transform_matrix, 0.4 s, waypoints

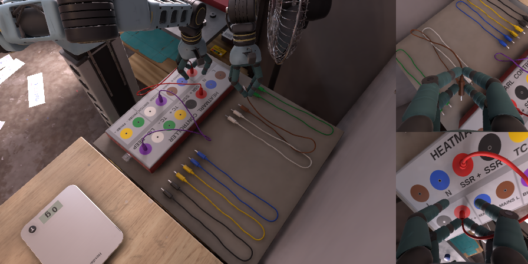R 314 120 73, -1 -1 -100, -50 -86 1, 44, tips 19 -30 131, 19 30 131, -19 9 125, -19 -8 124. L 519 125 120, 40 -35 -85, -69 -72 -3, 0, tips 19 7 130, 19 -7 130, -19 -13 131, -19 11 131. Base. Camera 745 -328 751, -34 35 -87, 77 64 -4
right matrix: 0.864 -0.504 -0.008 0.314 -0.504 -0.864 -0.011 0.120 -0.001 0.013 -1.000 0.073; gripper: 0.044; thumb: 0.019 -0.030 0.131; index: 0.019 0.030 0.131; middle: -0.019 0.009 0.125; ring: -0.019 -0.008 0.124
left matrix: 0.601 -0.689 0.404 0.519 -0.597 -0.724 -0.346 0.125 0.531 -0.033 -0.846 0.120; gripper: 0.000; thumb: 0.019 0.007 0.130; index: 0.019 -0.007 0.130; middle: -0.019 -0.013 0.131; ring: -0.019 0.011 0.131
base: 0.000 0.000 0.000

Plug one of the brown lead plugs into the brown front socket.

right matrix: 0.864 -0.503 0.000 0.313 -0.503 -0.864 -0.019 0.120 0.009 0.017 -1.000 0.066; middle: -0.019 -0.008 0.117; ring: -0.019 0.008 0.116
left matrix: 0.231 -0.893 0.387 0.490 -0.709 -0.427 -0.561 0.101 0.666 -0.145 -0.731 0.147; thumb: 0.019 0.005 0.130; index: 0.019 -0.004 0.129; middle: -0.019 -0.006 0.129; ring: -0.019 0.005 0.129
